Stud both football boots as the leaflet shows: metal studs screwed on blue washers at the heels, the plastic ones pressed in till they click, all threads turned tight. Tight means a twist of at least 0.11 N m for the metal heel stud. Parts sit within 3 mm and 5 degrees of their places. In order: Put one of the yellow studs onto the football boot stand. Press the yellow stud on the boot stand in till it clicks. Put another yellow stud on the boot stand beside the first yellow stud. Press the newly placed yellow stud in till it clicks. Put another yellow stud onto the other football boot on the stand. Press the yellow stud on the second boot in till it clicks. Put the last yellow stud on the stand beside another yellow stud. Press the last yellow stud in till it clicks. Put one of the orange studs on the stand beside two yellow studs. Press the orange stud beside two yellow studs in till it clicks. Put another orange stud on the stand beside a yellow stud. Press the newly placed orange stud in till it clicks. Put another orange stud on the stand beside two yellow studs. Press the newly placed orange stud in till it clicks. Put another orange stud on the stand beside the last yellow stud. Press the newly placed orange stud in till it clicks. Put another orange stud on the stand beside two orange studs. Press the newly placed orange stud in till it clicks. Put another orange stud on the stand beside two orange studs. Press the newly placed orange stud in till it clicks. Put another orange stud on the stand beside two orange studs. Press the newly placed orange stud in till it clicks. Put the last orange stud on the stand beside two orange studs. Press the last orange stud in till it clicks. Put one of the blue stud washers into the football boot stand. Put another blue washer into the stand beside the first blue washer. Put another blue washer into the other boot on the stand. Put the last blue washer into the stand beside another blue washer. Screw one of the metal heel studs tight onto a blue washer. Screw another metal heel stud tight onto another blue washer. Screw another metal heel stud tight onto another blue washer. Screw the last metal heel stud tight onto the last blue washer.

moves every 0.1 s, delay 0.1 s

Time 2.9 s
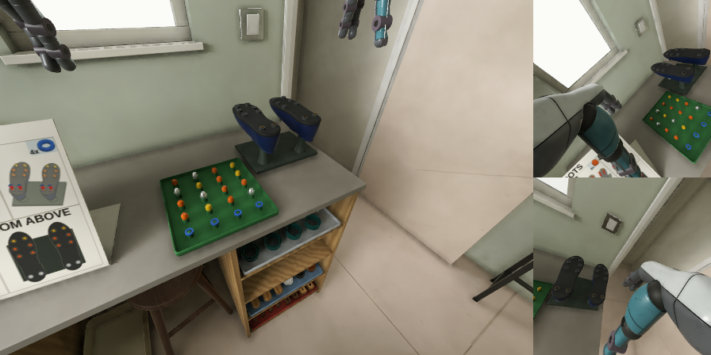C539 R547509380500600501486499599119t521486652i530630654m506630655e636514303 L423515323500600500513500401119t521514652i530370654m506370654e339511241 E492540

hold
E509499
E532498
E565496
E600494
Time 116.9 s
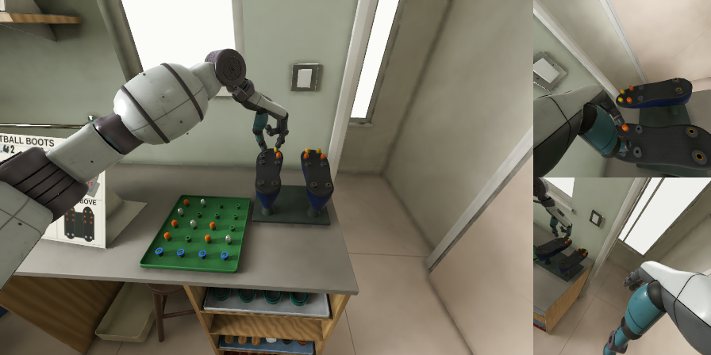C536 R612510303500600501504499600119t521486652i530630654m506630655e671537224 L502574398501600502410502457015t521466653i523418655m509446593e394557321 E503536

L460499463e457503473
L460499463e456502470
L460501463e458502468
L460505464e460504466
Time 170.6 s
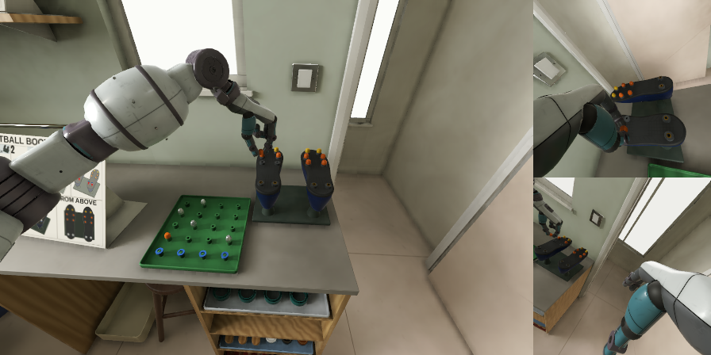C536 R612510303500600501504499600119t521486652i530630654m506630655e671537224 L498573391501600500410501457001t522456653i525426655m509444579e389558318 E503536

L522516510
L510518505
L502517502
L500513501
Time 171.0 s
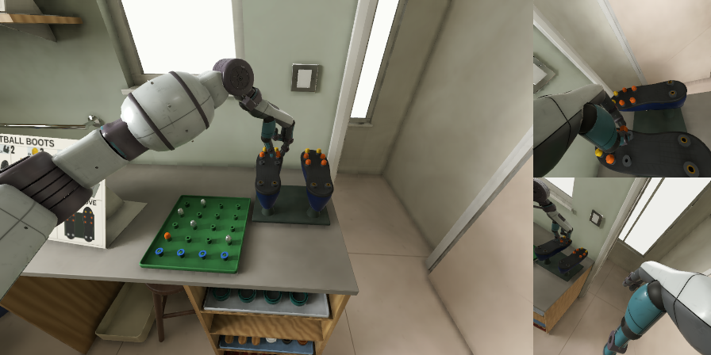C536 R612510303500600501504499600119t521486652i530630654m506630655e671537224 L508578396501600500410501457001t522456653i525426655m509444579e397559322 E503536

L500508500
hold
hold
hold
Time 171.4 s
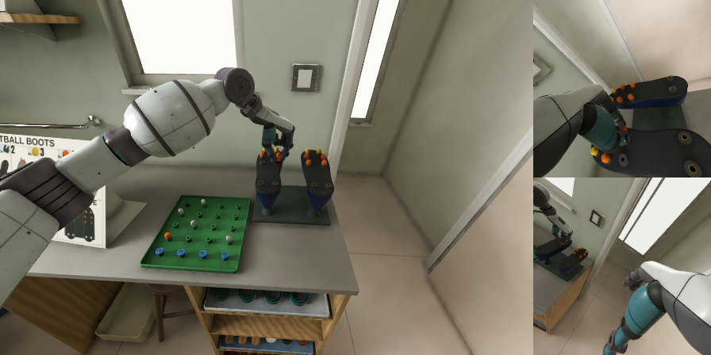C536 R612510303500600501504499600119t521486652i530630654m506630655e671537224 L509583396502600501410502457001t522456653i525426655m509444579e397562322 E503536

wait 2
L499501500
L498503500
L498503500
L499503500
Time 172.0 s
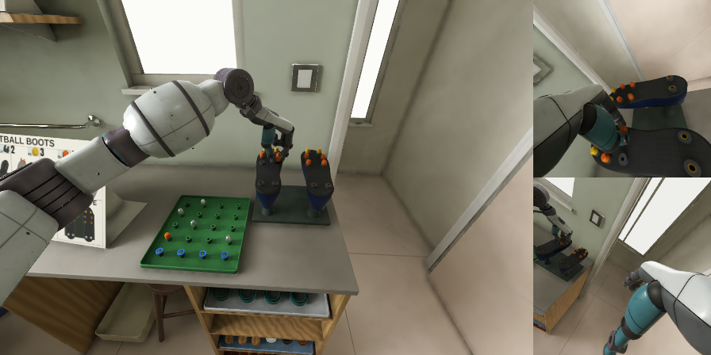C536 R612510303500600501504499600119t521486652i530630654m506630655e671537224 L508583396502600501410502457001t522456653i525426655m509444579e397562321 E503536

L500504500
L500504500
L500504500
hold
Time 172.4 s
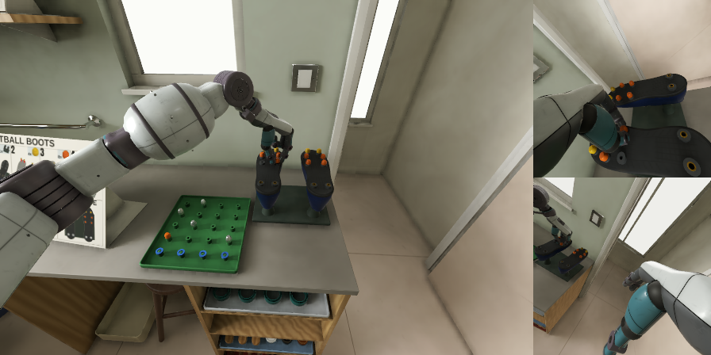C536 R612510303500600501504499600119t521486652i530630654m506630655e671537224 L508585396502600501410502457001t522456653i525426655m509444579e397563321 E503536

hold
Lt502492498i501508498
Lt500501500i500501500
L499502500i500499500
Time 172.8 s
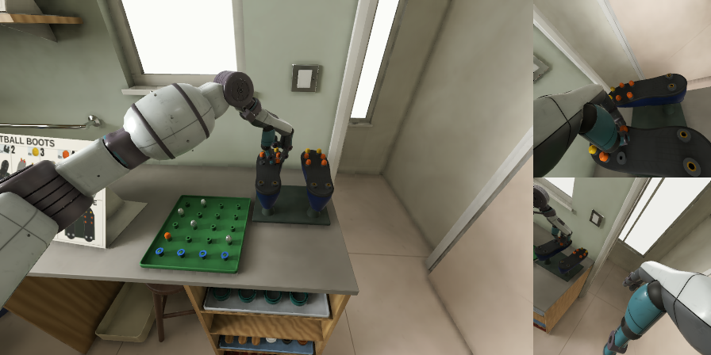C536 R612510303500600501504499600119t521486652i530630654m506630655e671537224 L508585396502600501410502457002t522456653i525425655m509444579e397563321 E503536

Lt500501500
Lt500501500i500500499
Lt500502500i500500499
Lt500506500i500497499
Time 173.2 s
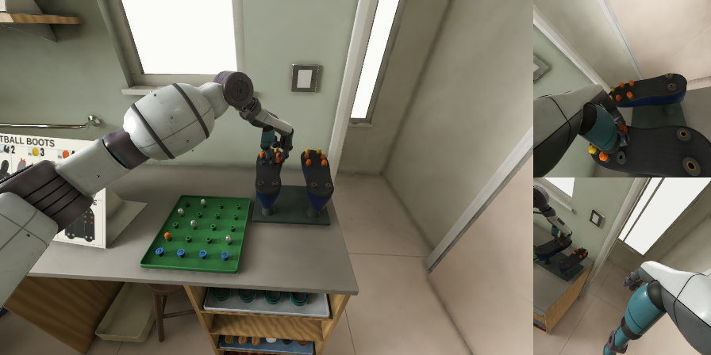C536 R612510303500600501504499600119t521486652i530630654m506630655e671537224 L508585396502600501410502457003t522457653i524423655m509444579e397563321 E503536

Lt500507500i500496500
Lt500507500
Lt500506501i500500501
Lt500505501i500502500
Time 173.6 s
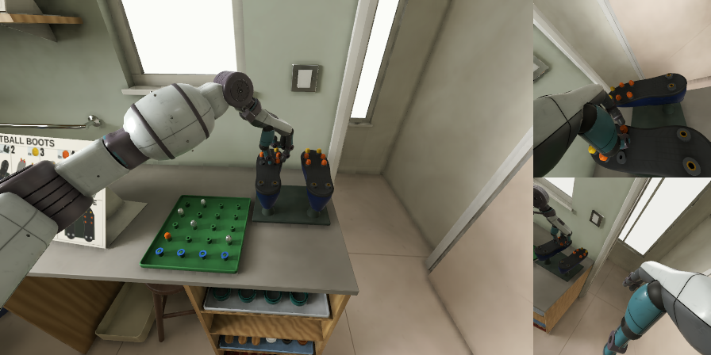C536 R612510303500600501504499600119t521486652i530630654m506630655e671537224 L508585396502600501410502457009t522461652i524420654m509444579e397563321 E503536

L500500500
L500498500
L500494500t500503501
L501489500t500501501m500501502
L502487500t500499500i499499500m500501507
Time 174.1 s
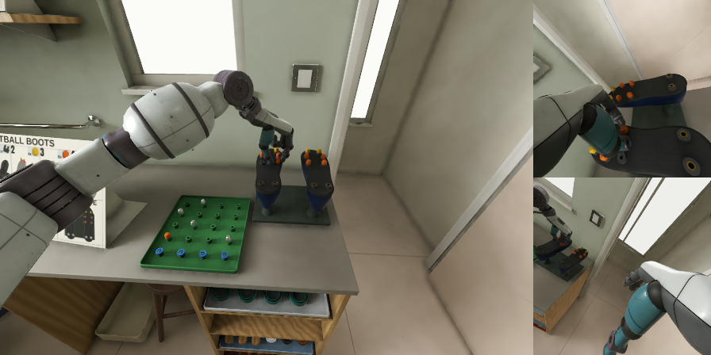C536 R612510303500600501504499600119t521486652i530630654m506630655e671537224 L508584396502600501410502457013t522465653i524421654m509444579e397562321 E503536

L503490500t500498500m500502509
L502495500m500501509
Lm500502505
Lm500500503
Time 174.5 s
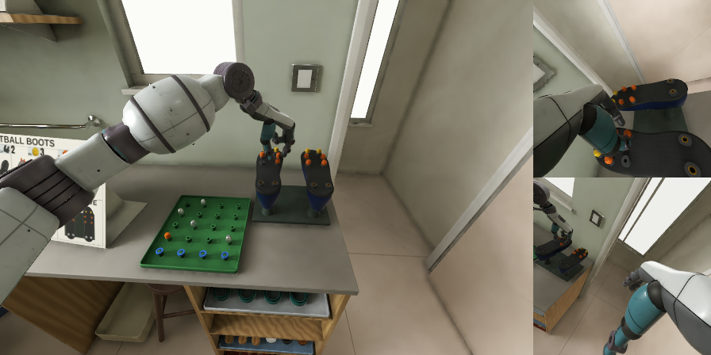C536 R612510303500600501504499600119t521486652i530630654m506630655e671537224 L509580396502600501410502457011t522464653i524420654m509446588e398561322 E503536

Lm500499502
Lt500496500i500502501m500499503
Lt499495500i500503501
Lt499495500i500505500
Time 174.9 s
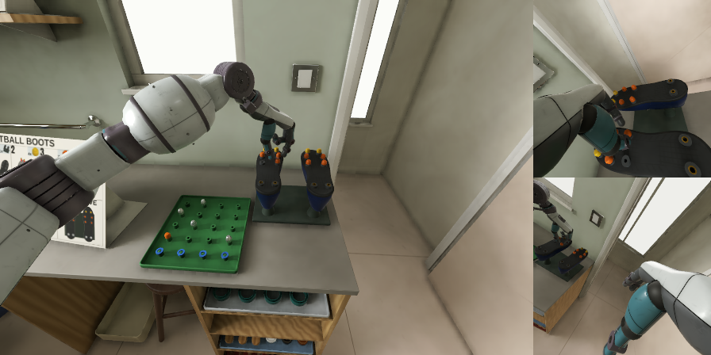C536 R612510303500600501504499600119t521486652i530630654m506630655e671537224 L509580396502600501410502457009t522462653i523421655m509446592e398560322 E503536

Lt500495500i501507500
Lt500495500i501507500
Lt500495500i501506500
Lt500495500i501507500
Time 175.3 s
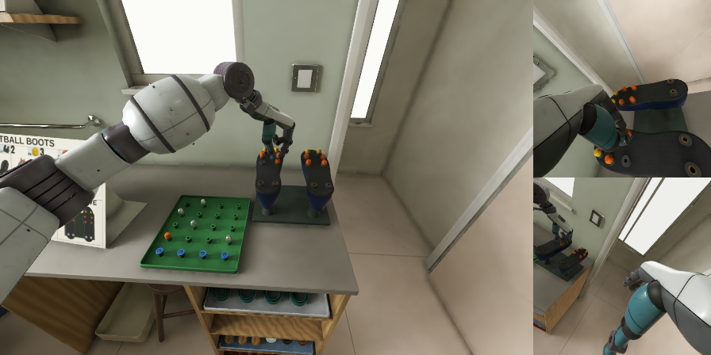C536 R612510303500600501504499600119t521486652i530630654m506630655e671537224 L509580396502600501410502457000t521456653i524429656m509446593e398561322 E503536

Lt500495500i501506500
L500502500t500495500
L499504500t500496498i500506498m500500499
L499507500t501489496i502512496m500500497
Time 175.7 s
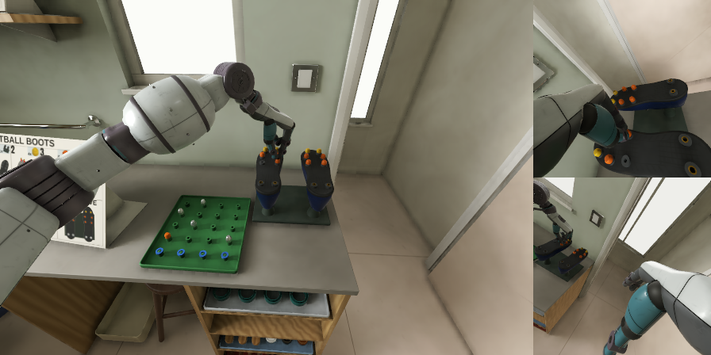C536 R612510303500600501504499600119t521486652i530630654m506630655e671537224 L509580396502600501410502457000t521452654i525434655m509446593e398561322 E503536

L500509500t502479492i504522491m500501496
L500511500t503474489i505527488m500500496
L499513500m500500496
L499514501m500500496
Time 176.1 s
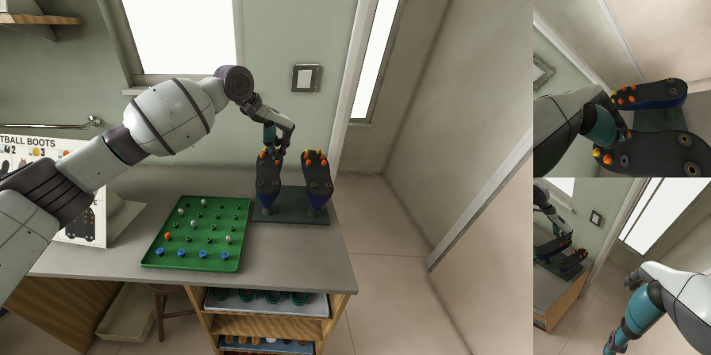C536 R612510303500600501504499600119t521486652i530630654m506630655e671537224 L509581396502600501410503457000t521450653i525436655m509446589e398562322 E503536

Lt504476490m500500496
Lm500500496
Lm500500496
Lm500500496
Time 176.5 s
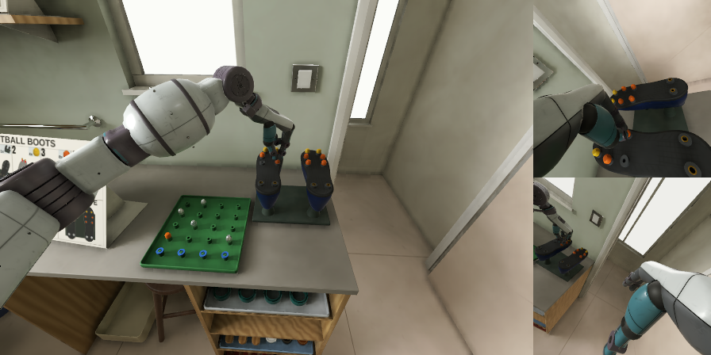C535 R612510303500600501504499600119t521486652i530630654m506630655e671537224 L509581396503600502410503457000t521449652i525436655m509446583e397562322 E503536

L499509501t503479492i504522491m500500499
L499502501t502494497i501506497m500500504
L499495500t501511500i499488500m500500510e499493501
L498489500t501517501i498480501m500499511e498490501
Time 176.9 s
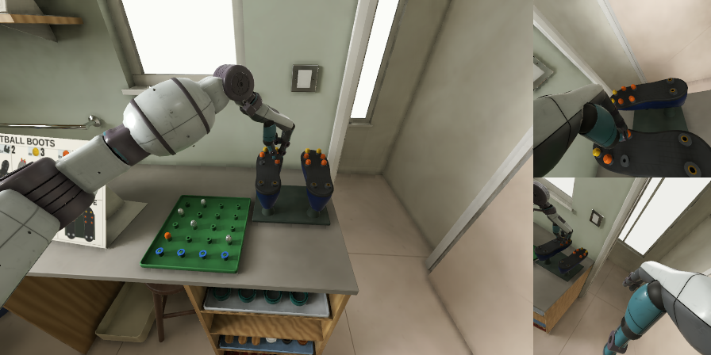C536 R612510303500600501504499600119t521486652i530630654m506630655e671537224 L509581396502600501410502457000t521450652i525435655m509446584e398562322 E503536

L493483496i498484500
L484483490
L472487483
L460493478
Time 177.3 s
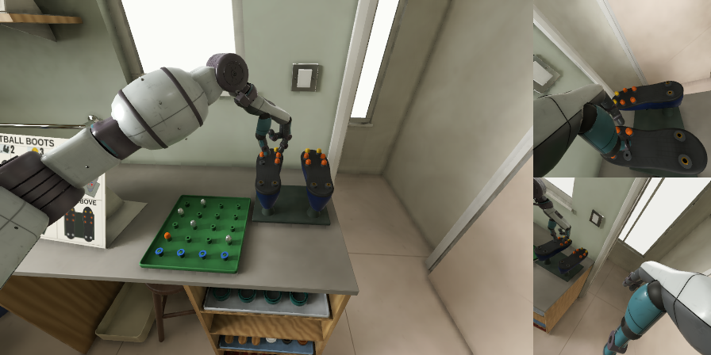C536 R612510303500600501504499600119t521486652i530630654m506630655e671537224 L506575394502600501410502457014t522465653i523418655m509445593e395558321 E503536

L454496474
L452498473e455500471
L453500472
L453503472
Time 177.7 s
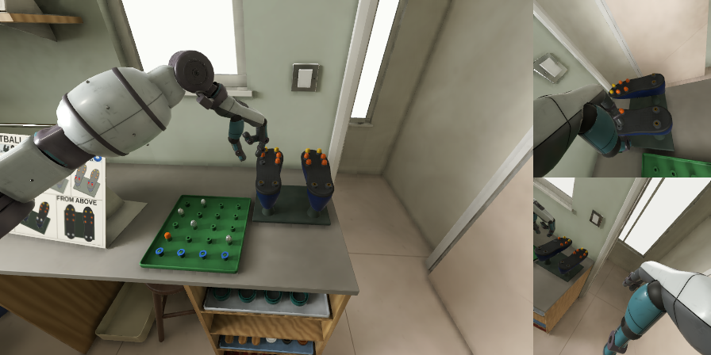C536 R612510303500600501504499600119t521486652i530630654m506630655e671537224 L486573383502600502410502457015t522466654i523418655m509445593e378559311 E503536

L454509473
L454516474
L456522475e463504460
L458526475e464502458
